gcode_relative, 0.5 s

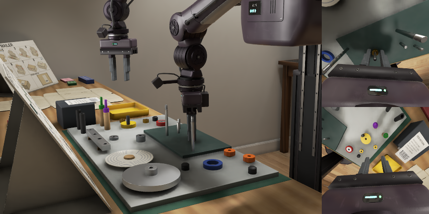R 485 -272 163, 0 1 -100, 71 -70 0, 34. L 397 42 39, 0 0 -100, -42 -91 0, 27. Base. Camera 861 903 342, -39 -89 -23, -91 41 -3

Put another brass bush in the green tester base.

T2 G91 G1 X0.0 Y1.7 Z17.4
